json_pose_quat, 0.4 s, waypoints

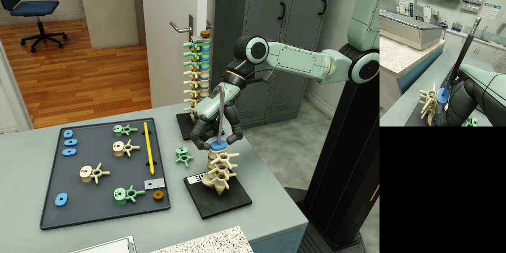R 501 70 167, -1 34 -94, 100 3 0, 28, tips 22 23 129, 22 88 130, 8 52 81, -13 49 71. Base. Camera 766 610 686, -26 -75 -60, -95 32 0
{"arm": {"position": [0.501, 0.070, 0.167], "rotation": [0.127, -0.686, -0.707, -0.120], "gripper": 0.028, "thumb": [0.022, 0.023, 0.129], "index": [0.022, 0.088, 0.130], "middle": [0.008, 0.052, 0.081], "ring": [-0.013, 0.049, 0.071]}, "base": [0.000, 0.000, 0.000]}

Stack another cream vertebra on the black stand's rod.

{"arm": {"position": [0.501, 0.066, 0.177], "rotation": [0.125, -0.686, -0.707, -0.121], "gripper": 0.030, "thumb": [0.022, 0.021, 0.129], "index": [0.022, 0.089, 0.130], "middle": [0.008, 0.052, 0.088], "ring": [-0.013, 0.048, 0.078]}}
